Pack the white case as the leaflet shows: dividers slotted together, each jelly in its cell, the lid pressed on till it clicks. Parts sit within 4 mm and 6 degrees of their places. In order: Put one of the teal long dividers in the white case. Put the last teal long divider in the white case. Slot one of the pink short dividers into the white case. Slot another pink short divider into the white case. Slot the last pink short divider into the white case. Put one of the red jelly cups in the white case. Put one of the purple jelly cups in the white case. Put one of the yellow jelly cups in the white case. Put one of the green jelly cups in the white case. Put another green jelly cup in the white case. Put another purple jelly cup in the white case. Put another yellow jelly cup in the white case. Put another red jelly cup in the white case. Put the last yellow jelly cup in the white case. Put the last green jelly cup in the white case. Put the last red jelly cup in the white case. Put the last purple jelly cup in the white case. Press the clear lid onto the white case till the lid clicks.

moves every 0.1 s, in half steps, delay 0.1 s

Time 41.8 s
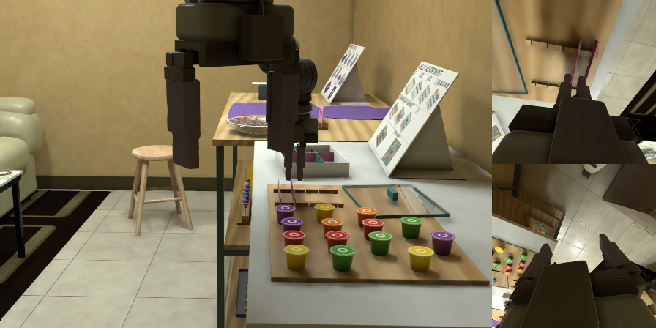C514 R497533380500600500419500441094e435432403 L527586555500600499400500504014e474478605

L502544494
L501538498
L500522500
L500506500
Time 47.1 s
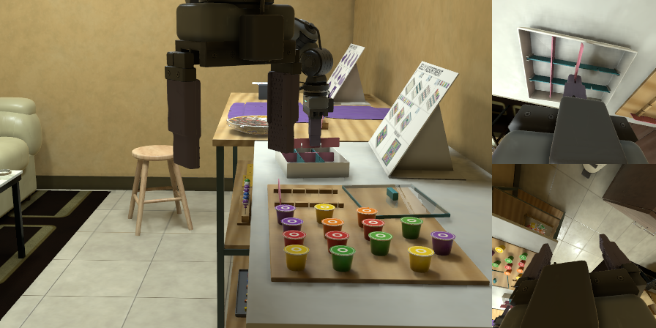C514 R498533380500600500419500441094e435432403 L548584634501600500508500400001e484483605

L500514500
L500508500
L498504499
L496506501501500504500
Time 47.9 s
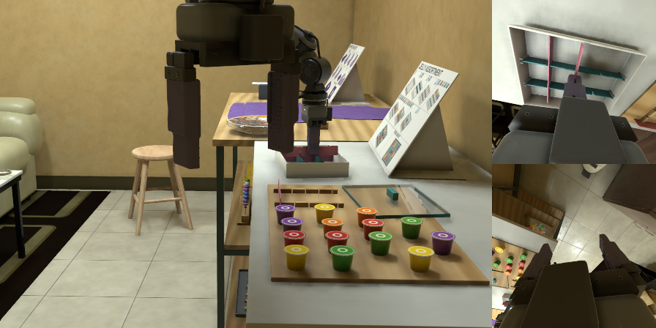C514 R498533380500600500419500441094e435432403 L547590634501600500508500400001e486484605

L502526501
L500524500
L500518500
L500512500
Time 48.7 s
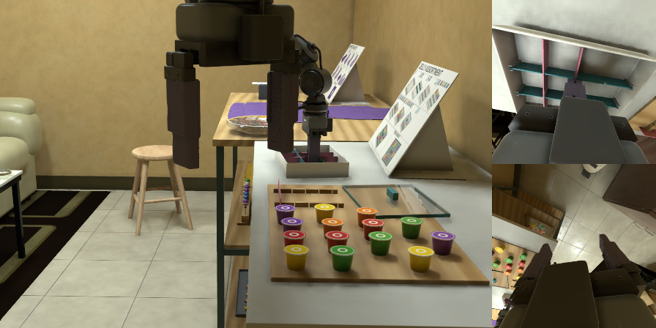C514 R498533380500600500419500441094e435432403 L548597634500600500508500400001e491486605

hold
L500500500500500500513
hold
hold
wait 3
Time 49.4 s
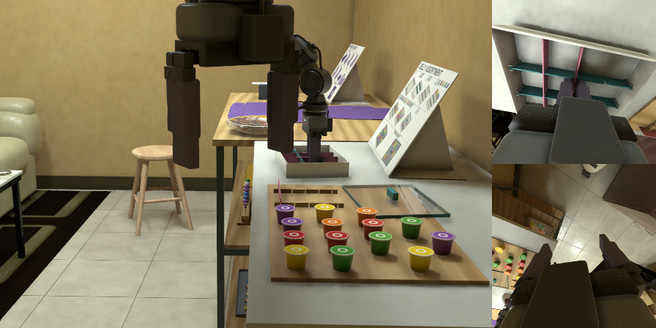C514 R498533380500600500419500441094e435432403 L548597634500600500508500400014e491486605

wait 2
L500474500
L499446497e470492496
L493438483500504500500
L486444466500508500500
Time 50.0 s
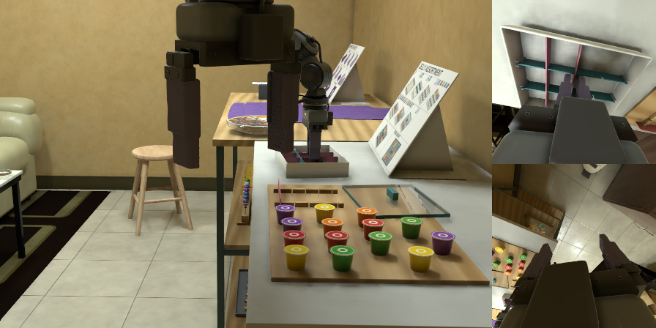C514 R498533380500600500419500441094e435432403 L548590634500600500508500400014e487485604

L487466464500520500500
L488490467499532502500
L486498460499536502500
L481500448500536500500
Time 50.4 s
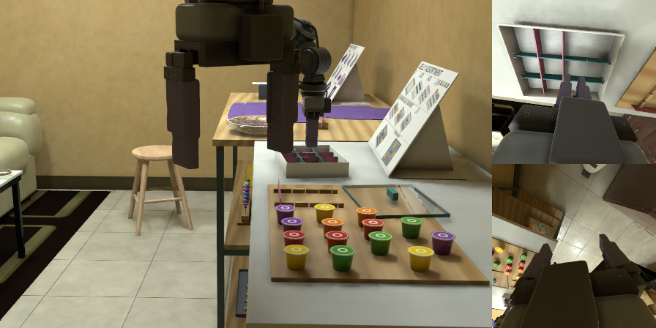C514 R497533380500600500419500441094e435432403 L545583626500600500493500400014e480482603

L477502442500534500500
L479500441498534499500
L481500441498536499500
L479500443500536500500
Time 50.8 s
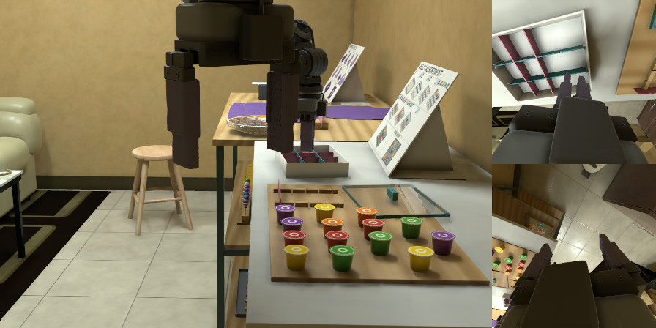C514 R497533380500600500419500441094e435432403 L541583614500600500467500406014e473480602

L477500442500536500500
L479500443500534500500
L479500443500534500500e480492491
L479500443500536500500
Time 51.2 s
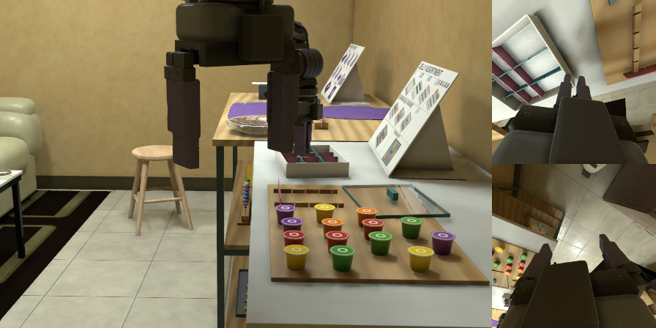C514 R498533380500600500419500441094e435432403 L536583603500600500445500417014e467477601

L478500444500536500500
L480500445500534500500
L481500443500534500500
L479500441498536499500
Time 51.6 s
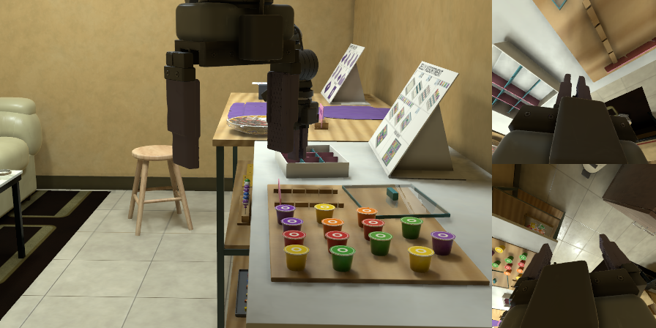C514 R498533380500600500419500441094e435432403 L532583588500600501422500437014e464474600

L479500443498536499500
L478500444500536500500
L479500443500536500500
L481500443500534500500
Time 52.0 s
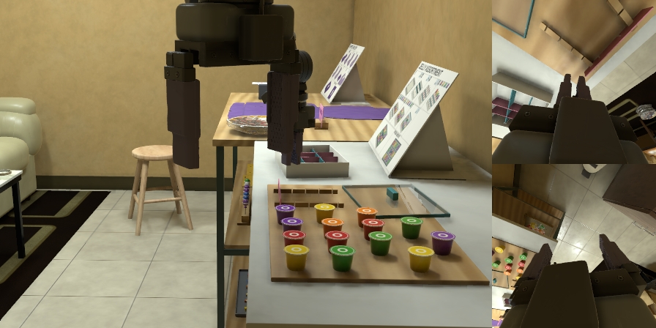C514 R497533380500600500419500441094e435432403 L527583575500600500408500462014e464472603

L479500443500534500500
L480500445500536500500
L487500462500536500500
L492502479500532500500
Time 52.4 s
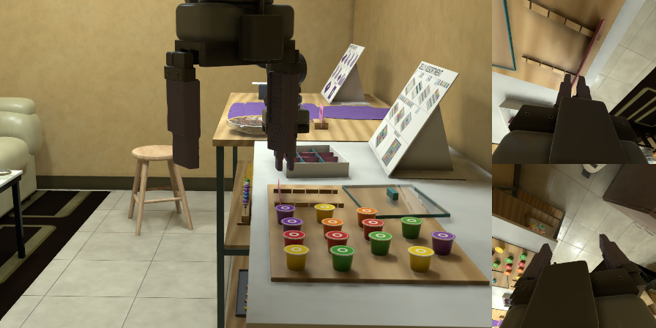C514 R497533380500600500419500441094e435432403 L523583564500600500401500485014e468472608

L490508473500518500500
L487514464
L492514474
L498510493e499506491
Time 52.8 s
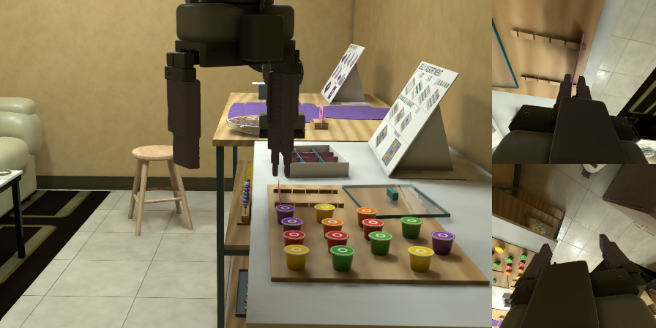C514 R498533380500600500419500441094e435432403 L520584556500600500400500503014e474474610

hold
hold
hold
hold
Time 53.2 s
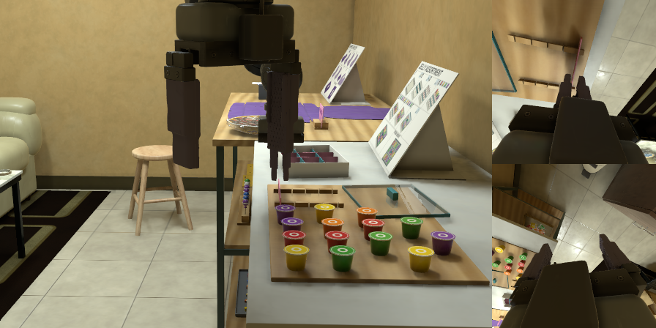C514 R497533380500600500419500441094e435432403 L520586555500600500400500503014e474474609

L499522496
L499542491
L500544494
L500538500500502500500
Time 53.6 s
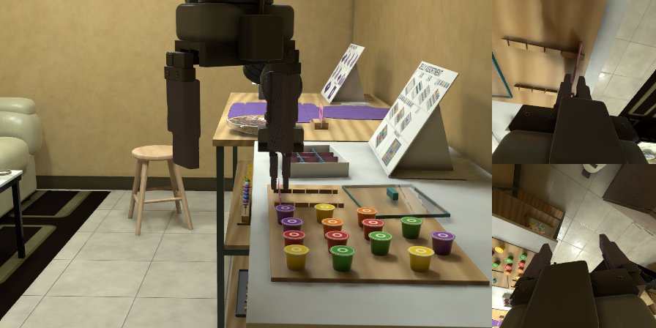C514 R497533380500600500419500441094e435432403 L520592554500600500400500503014e475477607

L499522502
L500506500
hold
L500500500500500500486
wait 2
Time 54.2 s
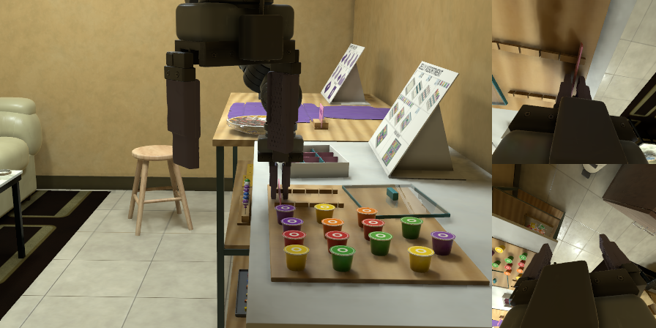C514 R498533380500600500419500441094e435432403 L520596554500600500400500504014e478479606

hold
hold
hold
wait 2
L500472500
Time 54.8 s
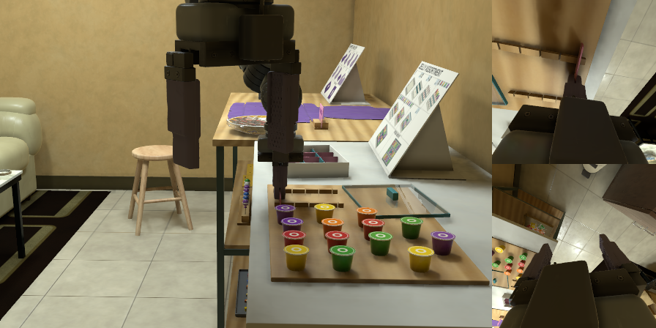C514 R498533380500600500419500441094e435432403 L520596554500600500400500504001e478479606

L501442503
L505428516500498500500
L512430527500494500500e460464512
L513456530500480500500e454478491
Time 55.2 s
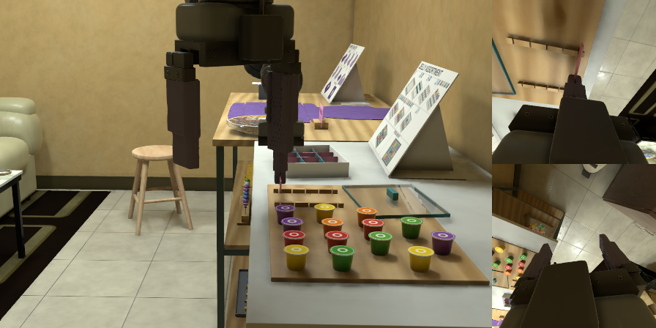C514 R498533380500600500419500441094e435432403 L520585555500600500400500503001e474474609

L512486527500468500500
L516498535500464500500
L522500547500462500500
L522500554500462500500
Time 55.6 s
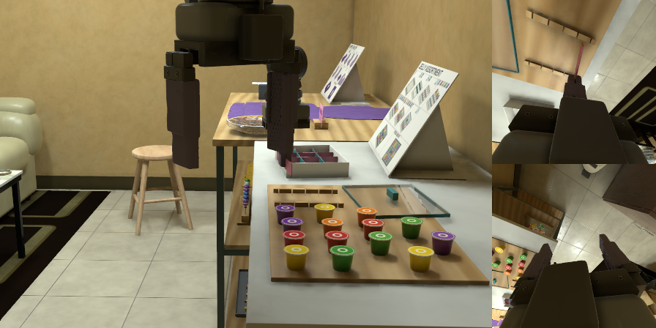C514 R497533380500600500419500441094e435432403 L523579562500600500402500483001e465471605

L521500551500464500500e492506485
L522500549500464500500e508504501
L525500552500462500500e508508496
L523500552500464500500
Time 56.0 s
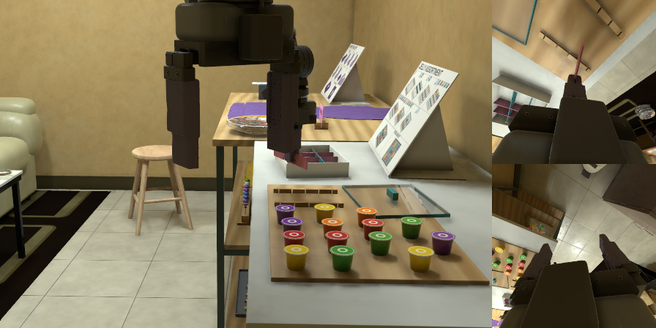C514 R497533380500600500419500441094e435432403 L528579574500600500411500455001e463472602

L522500549500464500500
L523500552500462500500
L523500552500464500500
L522502549500464500500
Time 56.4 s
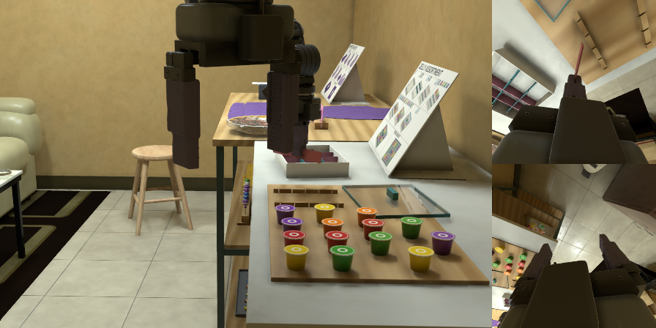C514 R497533380500600500419500441094e435432403 L533579585501600500427500431001e463475599

L522500549500464500500
L523500552502464501500
L523500552502462501500
L524500550500462500500
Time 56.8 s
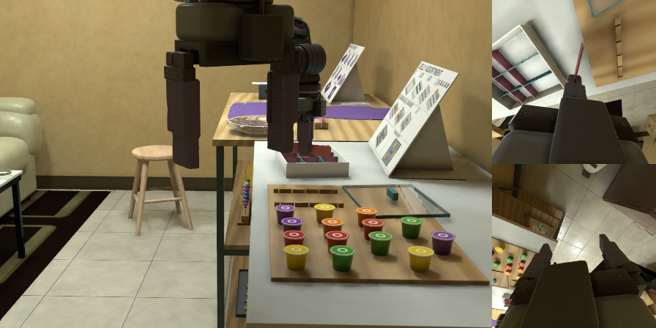C514 R497533380500600500419500441094e435432403 L538580597500600500450500414001e467479598

L524500550500464500500
L523500552500464500500
L523500552500464500500
L521500551500464500500
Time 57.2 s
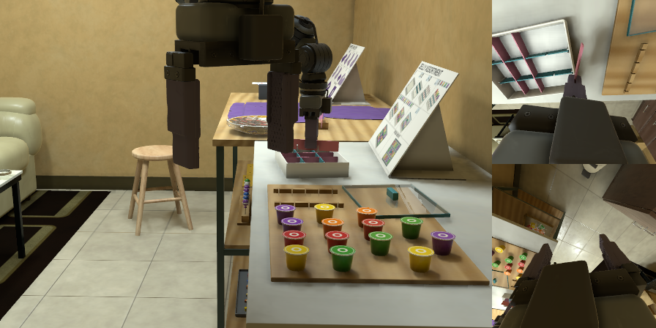C514 R497533380500600500419500441094e435432403 L543580607500600500473500404001e473482598

L522500547500466500500
L519500540500470500500
L513500530500478500500
L506506515
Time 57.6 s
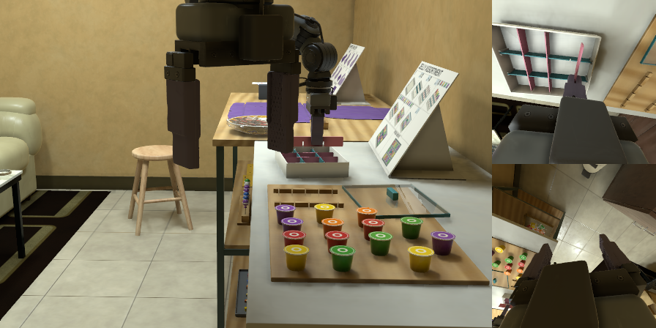C514 R498533380500600500419500441094e435432403 L548580619500600500503500400001e479485600

L503512505502498501500
L500514500
L498510499500500500500
L500506500
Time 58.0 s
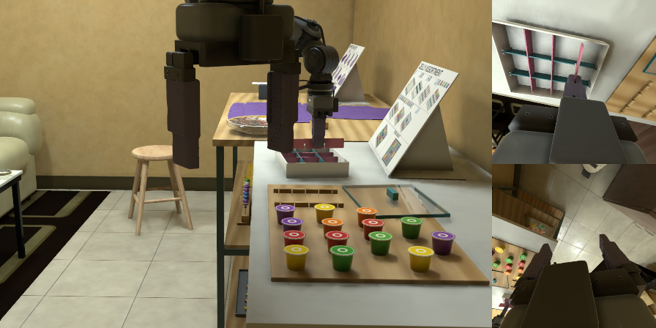C514 R498533380500600500419500441094e435432403 L549582621500600500507500400001e481485600

L500504500
hold
hold
hold
hold
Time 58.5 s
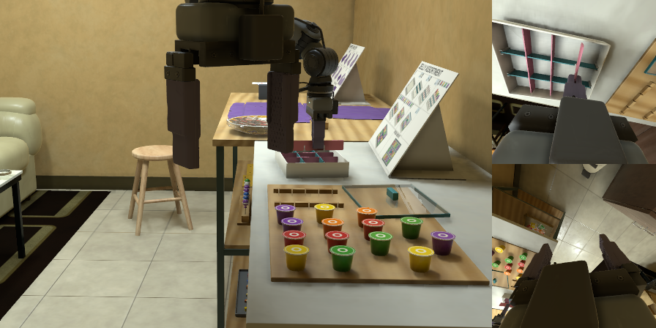C514 R497533380500600500419500441094e435432403 L548583621500600500508500400001e481485600

L501512498499500496500
L503522499499500491500
L500520500501500492500
L499514502
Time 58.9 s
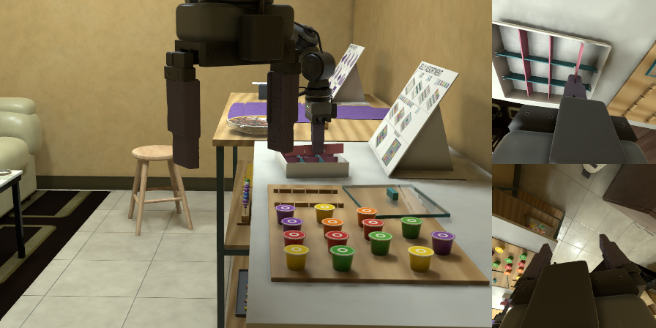C514 R497533380500600500419500441094e435432403 L549586621504600500508499400001e480485599

L498508499500500500500
L496504499499500502500
L498506499501500504500
L500510500500500506500
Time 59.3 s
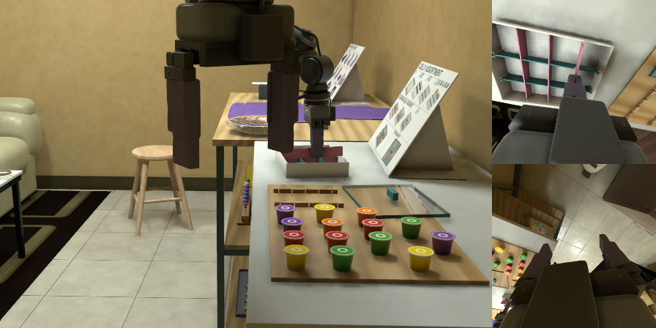C514 R498533380500600500419500441094e435432403 L548588621504600500508500400001e480486599

L500516500
L500520500499500504500
L500524500
L502524501
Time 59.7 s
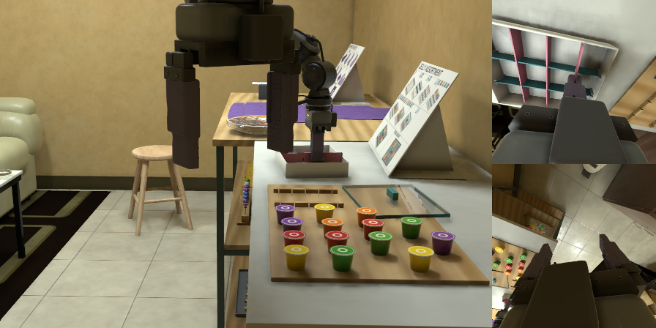C514 R497533380500600500419500441094e435432403 L548591621500600500507500400001e483487599

L500522500
L500520500
L500514500
hold
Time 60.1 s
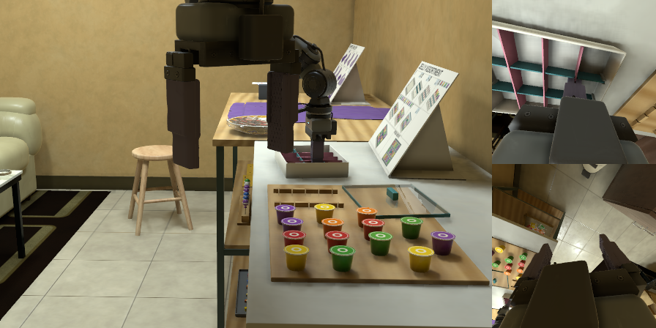C514 R497533380500600500419500441094e435432403 L548596621500600499508499400001e486488599

hold
L500502500500500500513
hold
hold
hold
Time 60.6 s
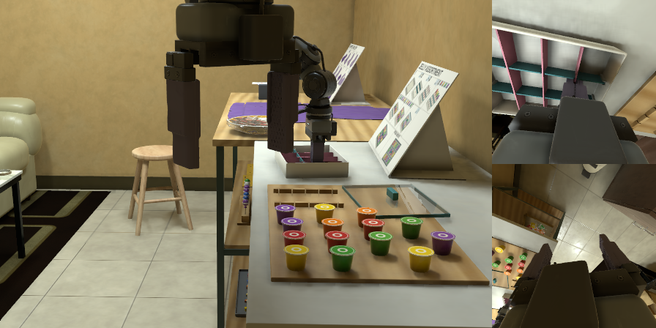C514 R497533380500600500419500441094e435432403 L548597621500600499507499400012e486488599

hold
hold
L500472500
L501444498e473494493
L500428487e468494489
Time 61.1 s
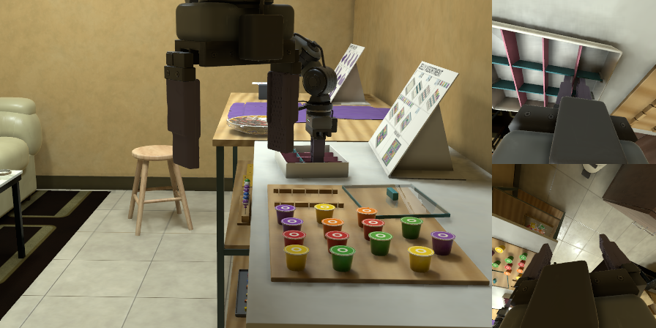C514 R498533380500600500419500441094e435432403 L549592621500600500507500400014e485487599

L500426466500500500534
L504450438
L505484409
L505500394
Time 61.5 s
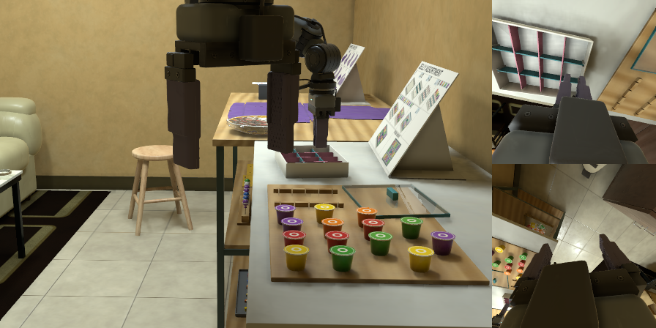C514 R498533380500600500419500441094e435432403 L549580613501600500507500400015e478487596

L507500395
L508500399
L508500398e494504481
L506500397e497502491
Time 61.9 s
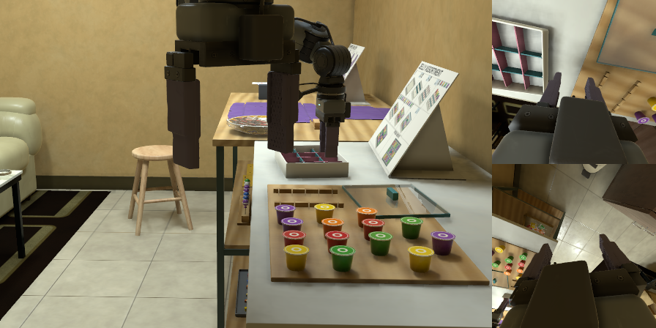C514 R498533380500600500419500441094e435432403 L551580590500600500507500400048e475490586

L506500399e505504497
L506500397e513506504
L508500398500500500500e517508499
L506500397
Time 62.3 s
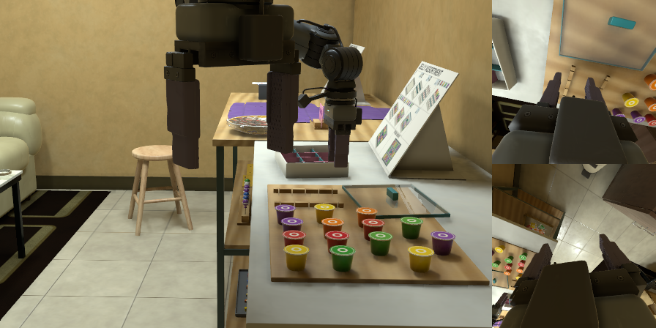C514 R497533380500600500419500441094e435432403 L553580564500600500508500400048e477491586

L506500397
L506500399
L506500399
L508500398
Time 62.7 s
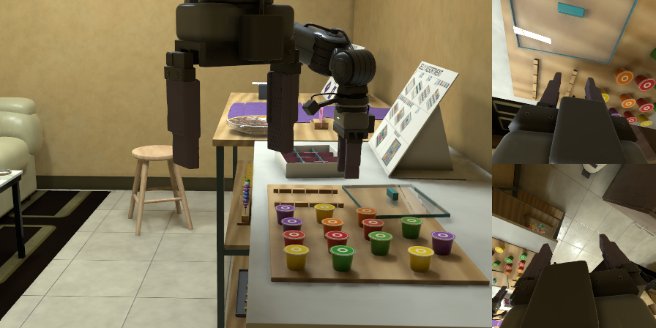C514 R497533380500600500419500441094e435432403 L554580544500600500508500400048e483494584

L509500396
L506500397
L506500399
L506498399
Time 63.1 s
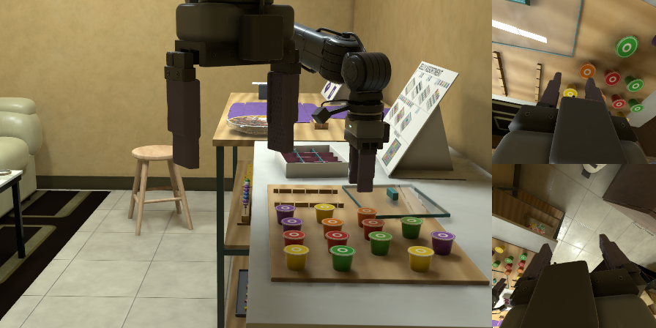C514 R498533380500600500419500441094e435432403 L556580518500600500508500400048e494499579

L507500403
L506510424
L504518451
L501518477
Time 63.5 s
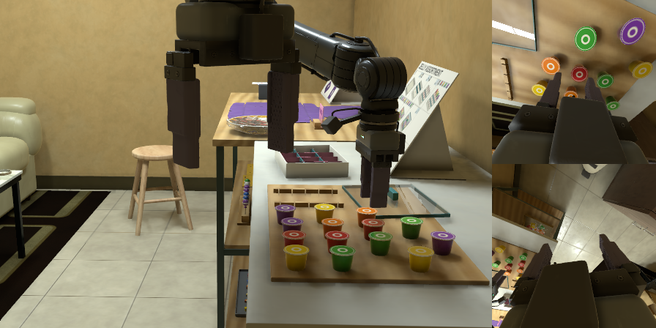C514 R498533380500600500419500441094e435432403 L558582499500600500508500400048e505503569

L501512492
L500506500
hold
hold
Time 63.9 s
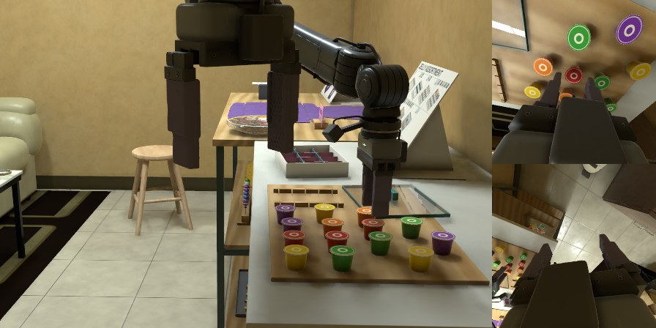C514 R498533380500600500419500441094e435432403 L558584497500600500508500400048e508503567

hold
L498518499
L498534499
L500534500
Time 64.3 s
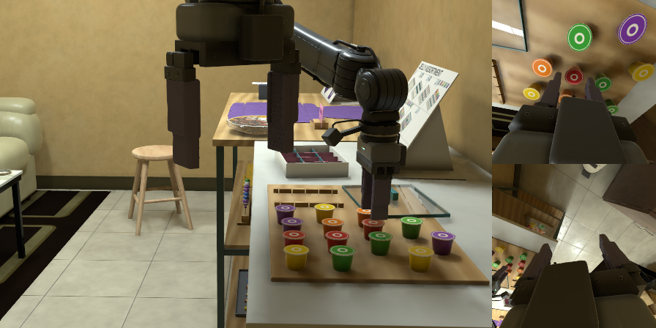C514 R498533380500600500419500441094e435432403 L558587497500600500508500400048e508503567

L500526500
L500514500
hold
hold
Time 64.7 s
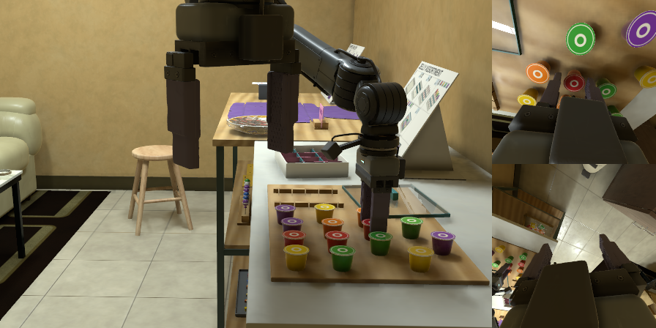C514 R498533380500600500419500441094e435432403 L558591497500600500508500400048e510503566

L499500502500500500490
hold
L500500500
hold
L500500500500500500497
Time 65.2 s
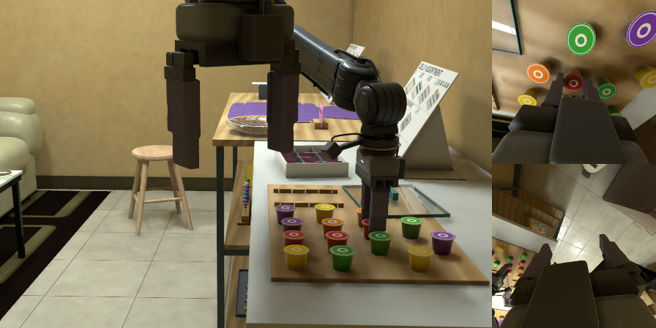C514 R498533380500600500419500441094e435432403 L558591497500600500508500400039e510503566

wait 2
L499472497500500500496
L499444502500500500509
L500436525
L501442555502500501500
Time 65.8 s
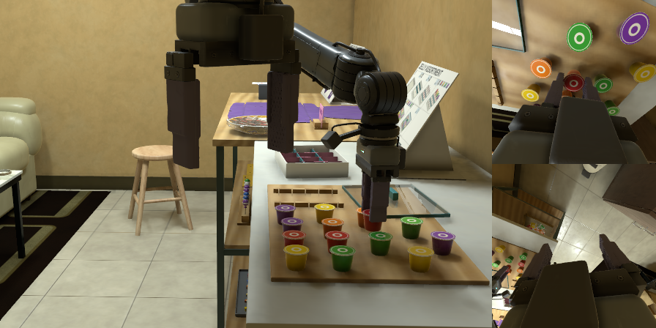C514 R498533380500600500419500441094e435432403 L558585497500600500508500400039e508503568

L500464582504500501500
L500490601506500500500
L499500607506500500500
L500500608
